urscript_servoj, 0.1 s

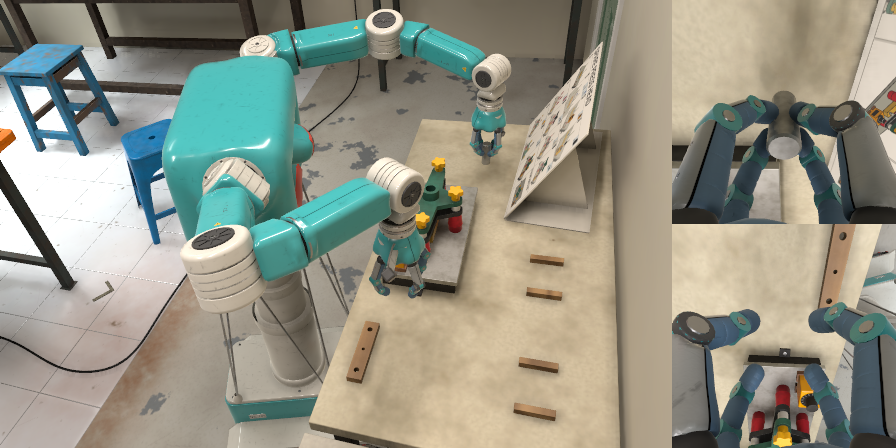R joints 133 106 -123 128 -71 84 100, 322 -405 210, -1 0 -100, -50 87 0, 50, tips 0 -31 123, 32 0 123, 0 32 123, -31 0 123. L joints 94 28 -89 55 -77 80 69, 587 127 88, -1 0 -100, 90 43 -1, 16, tips 0 15 123, 15 0 123, 0 -14 122, -14 0 123. Torso joints 395. Base. Camera 290 -1119 983, -7 75 -66, 99 -2 -13
servoj([2.3165, 1.8449, -2.1494, 2.2281, -1.2472, 1.4736, 1.7443]) # right
rq_move(154) # right
set_thumb([0.000, -0.031, 0.123]) # right
set_index([0.032, 0.000, 0.123]) # right
set_middle([0.000, 0.032, 0.123]) # right
set_ring([-0.031, 0.000, 0.123]) # right
servoj([1.6330, 0.4953, -1.5555, 0.9552, -1.3437, 1.3997, 1.2044]) # left
rq_move(223) # left
set_thumb([0.000, 0.015, 0.123]) # left
set_index([0.015, 0.000, 0.123]) # left
set_middle([0.000, -0.014, 0.122]) # left
set_ring([-0.014, 0.000, 0.123]) # left
set_torso([0.395])
set_base([0.000, 0.000, 0.0000])

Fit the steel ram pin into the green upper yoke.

set_thumb([0.000, -0.032, 0.123]) # right
set_ring([-0.032, 0.000, 0.123]) # right
servoj([1.7037, 0.4124, -1.5327, 0.9320, -1.3187, 1.4501, 1.2700]) # left
rq_move(254) # left
set_thumb([0.000, -0.004, 0.111]) # left
set_index([-0.014, 0.000, 0.104]) # left
set_middle([0.000, 0.011, 0.105]) # left
set_ring([0.014, 0.000, 0.104]) # left
set_base([0.000, 0.000, -0.0001])
